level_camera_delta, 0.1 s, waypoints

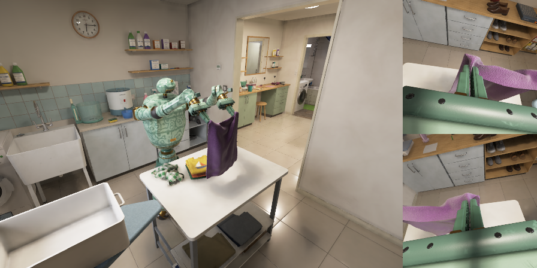R 32 349 999, 55 57 -61, -74 -1 -68, 4. L 198 354 1130, 45 58 -68, -83 -1 -56, 4. Base. Camera 1637, -1 40 92, 100 2 0

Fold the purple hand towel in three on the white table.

R500500500500501500499 L500500500500500500499 B495522500
